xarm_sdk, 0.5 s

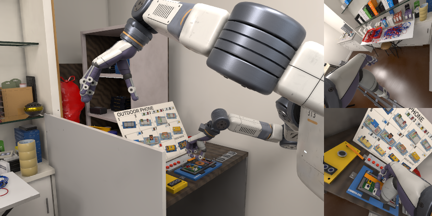R 342 -524 880, 6 6 -100, 72 -70 0, 1, tips 17 34 106, 18 57 108, 6 44 67, -10 41 60, -22 40 54. L 618 -93 1225, 0 0 -100, -100 0 0, 96, tips 15 12 123, 21 -106 124, 4 -106 125, -13 -107 122, -28 -104 102. Base. Camera 498 531 1311, -1 -98 -18, -100 1 -1
right.set_servo_cartesian([342.5, -523.9, 879.6, 180.0, -4.5, 45.7])
right.set_gripper_position(10)
right.move_thumb(17.4, 34.0, 106.3)
right.move_index(18.4, 56.8, 108.1)
right.move_middle(6.4, 43.6, 67.4)
right.move_ring(-9.7, 41.0, 60.2)
right.move_little(-21.6, 40.5, 54.5)
left.set_servo_cartesian([618.1, -93.3, 1225.1, 180.0, 0.0, -90.0])
left.set_gripper_position(850)
left.move_thumb(15.0, 12.0, 123.1)
left.move_index(21.1, -105.6, 124.2)
left.move_middle(4.0, -106.2, 125.3)
left.move_ring(-12.6, -106.9, 121.5)
left.move_little(-28.2, -104.4, 102.2)
base.move(0.0, 0.0, 0.0)

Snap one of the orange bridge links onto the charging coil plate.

right.set_servo_cartesian([302.1, -555.2, 853.7, 180.1, -2.7, 46.2])
right.set_gripper_position(1)
right.move_thumb(18.3, 37.0, 104.5)
right.move_index(19.4, 54.1, 106.3)
right.move_middle(6.3, 43.6, 67.9)
right.move_ring(-9.8, 41.1, 60.5)
right.move_little(-21.3, 40.3, 55.3)
left.set_servo_cartesian([618.0, -93.0, 1225.1, 180.0, 0.0, -90.0])
base.move(0.1, 0.2, 0.0)
